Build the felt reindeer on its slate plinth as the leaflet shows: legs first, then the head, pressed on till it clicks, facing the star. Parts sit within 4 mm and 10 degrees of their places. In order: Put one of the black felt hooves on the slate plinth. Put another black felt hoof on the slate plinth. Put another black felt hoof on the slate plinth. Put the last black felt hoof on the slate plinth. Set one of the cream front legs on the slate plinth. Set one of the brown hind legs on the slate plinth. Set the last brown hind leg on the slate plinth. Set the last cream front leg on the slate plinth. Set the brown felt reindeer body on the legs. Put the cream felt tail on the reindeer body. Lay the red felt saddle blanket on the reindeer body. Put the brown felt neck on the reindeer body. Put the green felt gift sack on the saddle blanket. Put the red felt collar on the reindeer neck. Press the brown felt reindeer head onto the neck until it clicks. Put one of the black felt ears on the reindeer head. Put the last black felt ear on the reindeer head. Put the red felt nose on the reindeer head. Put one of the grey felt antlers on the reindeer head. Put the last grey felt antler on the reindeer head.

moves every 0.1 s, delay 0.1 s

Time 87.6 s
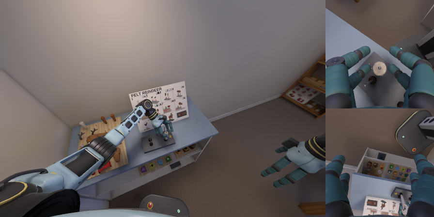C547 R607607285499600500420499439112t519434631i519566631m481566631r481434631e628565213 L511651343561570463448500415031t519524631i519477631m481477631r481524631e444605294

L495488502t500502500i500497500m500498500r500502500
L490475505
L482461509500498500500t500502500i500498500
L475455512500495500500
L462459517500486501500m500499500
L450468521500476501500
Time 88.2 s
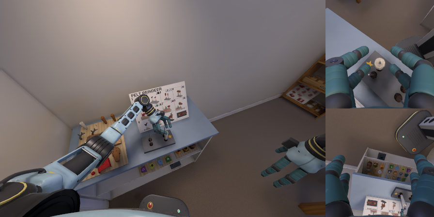C547 R607607285499600500420499439112t519434631i519566631m481566631r481434631e628565213 L505640346562571465451500413035t519526631i519474631m481475631r481526631e438604295

L439479525500468502500
L433487526500462503500
L430491527500460503500
L430493527499458503500
L430494528499458503500
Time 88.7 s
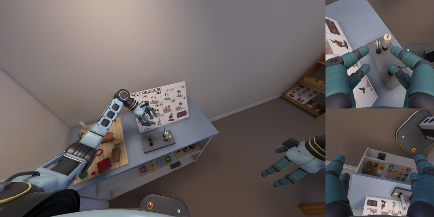C547 R607607285499600500420499439112t519434631i519566631m481566631r481434631e628565213 L479633358568573499500499400035t519526631i519474631m481474631r481526631e422607286

L431494528499458504500
L431494528499458504500
L432494528499458504500
L432494528499458503500
L432494529499458503500
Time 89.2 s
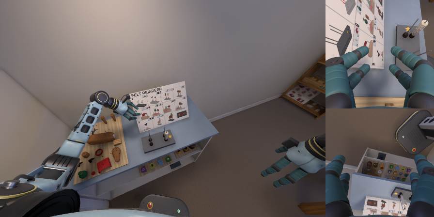C547 R607607286499600500420499439112t519434631i519566631m481566631r481434631e628565213 L455631368557576530549498413036t519526631i519474631m481474631r481526631e412607277

L432494529498458503500
L433494529498458503500
L433494529497458503500
L433495529497458503500
L436500528497459503500
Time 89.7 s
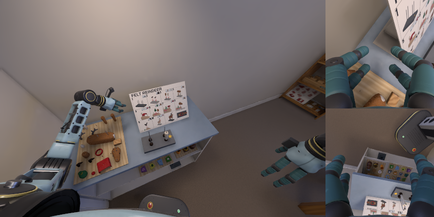C547 R607607286499600500420499439112t519434631i519566631m481566631r481434631e628565213 L428629380530579553588498453036t519526631i519474631m481474631r481526631e410605278

L440509526497461503500
L453524521498469502500
L467538515499478502500
L481549508500487502500
L492554502
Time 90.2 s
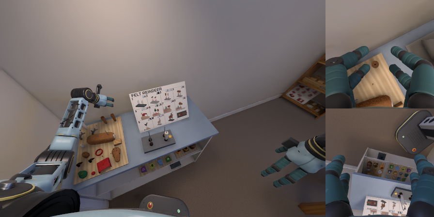C547 R607607285499600500420499439112t519434631i519566631m481566631r481434631e628565213 L407636389505582557600498494036t519526631i519474631m481474631r481526631e413604283

L497551499
L501544498
L501530498
hold
hold
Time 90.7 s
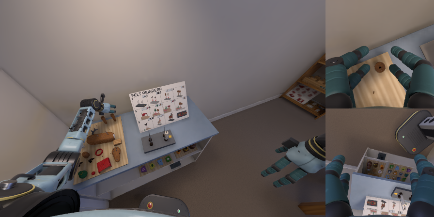C547 R607607285499600500420499439112t519434631i519566631m481566631r481434631e628565213 L406653390501582558600500498036t519526631i519474631m481474631r481526631e416606282

L500502499
hold
hold
L500505500
L500511500
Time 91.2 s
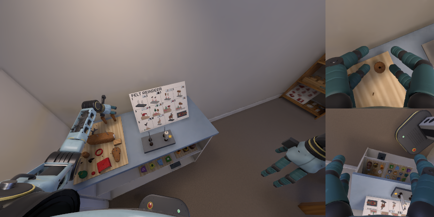C547 R607607285499600500420499439112t519434631i519566631m481566631r481434631e628565213 L406654390501582558600500498036t519526631i519474631m481474631r481526631e416606282

L501516500
L501517499
L500513499
L500507498
hold
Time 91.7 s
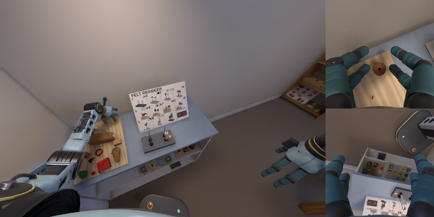C547 R607607285499600500420499439112t519434631i519566631m481566631r481434631e628565213 L406660390501582558600500498036t519526631i519474631m481474631r481526631e418606283

hold
hold
Lt500493500i500506500m500506500r500494500
Lt500497500i500502500m500502500r500498500
Lt500495498i500508498m500508498r500492498
Lt500494500i500505500m500505500r500495500
